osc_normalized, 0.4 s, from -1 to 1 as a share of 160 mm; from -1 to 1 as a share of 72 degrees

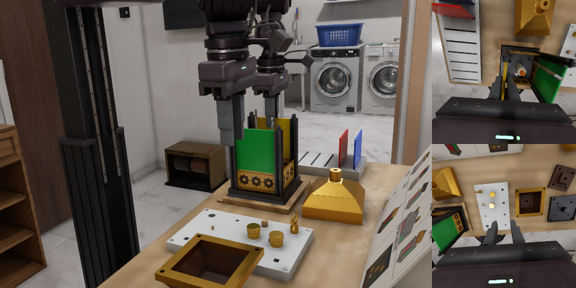R 491 -266 206, 0 0 -100, 0 -100 0, 28. L 433 73 144, 0 0 -100, 0 -100 0, 14. Base. Camera 758 -798 376, -47 83 -29, 88 47 -6

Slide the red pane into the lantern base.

[0.001, 0.000, 0.000, 0.000, 0.000, 0.000, 0.50, 0.001, -0.003, -0.002, 0.000, 0.000, 0.000, 0.68, 0.000, 0.000, 0.000]
